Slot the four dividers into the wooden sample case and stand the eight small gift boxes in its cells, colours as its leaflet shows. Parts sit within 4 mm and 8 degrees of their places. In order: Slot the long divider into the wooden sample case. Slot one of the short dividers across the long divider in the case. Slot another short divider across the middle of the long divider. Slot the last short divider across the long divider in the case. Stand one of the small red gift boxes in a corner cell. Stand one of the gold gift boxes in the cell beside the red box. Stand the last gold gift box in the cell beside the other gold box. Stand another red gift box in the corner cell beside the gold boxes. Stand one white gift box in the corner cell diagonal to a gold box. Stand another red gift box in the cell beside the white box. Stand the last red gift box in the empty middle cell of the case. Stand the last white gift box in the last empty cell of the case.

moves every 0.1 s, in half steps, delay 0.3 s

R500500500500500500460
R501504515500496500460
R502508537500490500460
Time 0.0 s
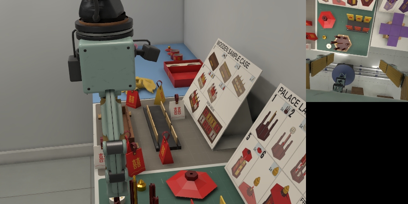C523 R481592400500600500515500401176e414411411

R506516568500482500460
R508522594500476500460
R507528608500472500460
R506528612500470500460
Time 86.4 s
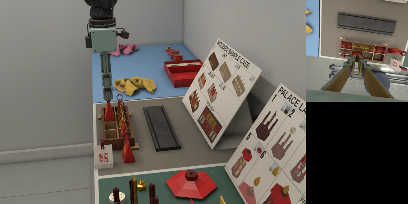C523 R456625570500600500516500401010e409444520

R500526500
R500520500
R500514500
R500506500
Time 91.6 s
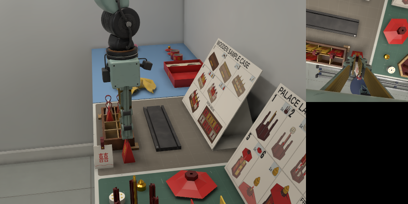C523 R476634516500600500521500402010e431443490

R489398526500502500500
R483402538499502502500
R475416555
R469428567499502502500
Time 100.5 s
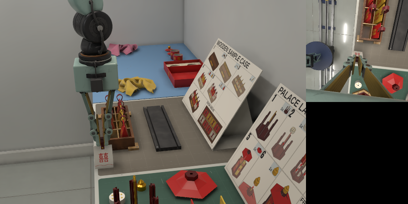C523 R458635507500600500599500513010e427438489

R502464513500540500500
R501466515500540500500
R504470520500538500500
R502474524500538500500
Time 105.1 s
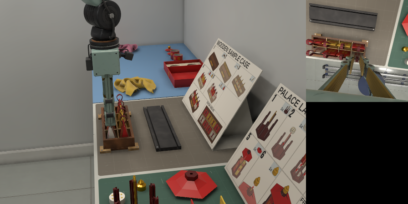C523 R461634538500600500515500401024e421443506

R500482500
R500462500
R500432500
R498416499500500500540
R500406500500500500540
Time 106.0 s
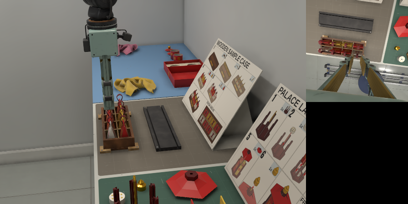C523 R461614538501600501515501401043e410428498

R502478501
R500490500
hold
hold
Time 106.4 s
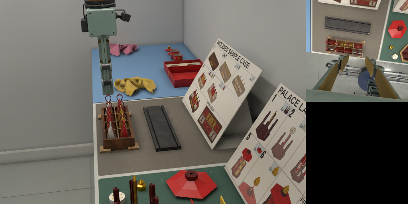C523 R461602538501600500515500401071e405422495

hold
hold
R500500500
hold
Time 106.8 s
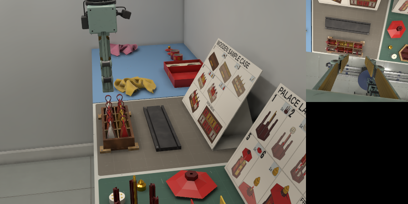C523 R461602538501600500515500401071e405422495

hold
hold
hold
hold
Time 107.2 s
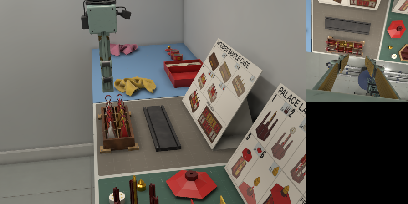C523 R461602538500600500515500401071e405422495

hold
hold
hold
hold
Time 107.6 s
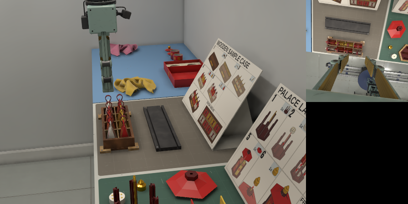C523 R461602538500600500515500401071e405422495

done
